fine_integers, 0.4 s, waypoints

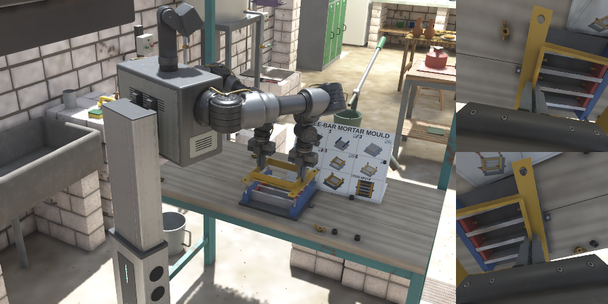R 542 -212 982, 1 0 -100, 26 -96 0, 4. L 493 -30 982, 0 0 -100, 26 -97 0, 4. Base. Camera -877 -1258 1933, 62 65 -43, 73 -69 1
54199,-21177,98195,-31118,-4191,-89,374,49314,-3023,98196,31139,4144,-77,374,0,0,0

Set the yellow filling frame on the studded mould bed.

54530,-21700,97870,-31093,-4829,-118,0,48637,-3814,97876,31033,4788,-70,0,2,0,1
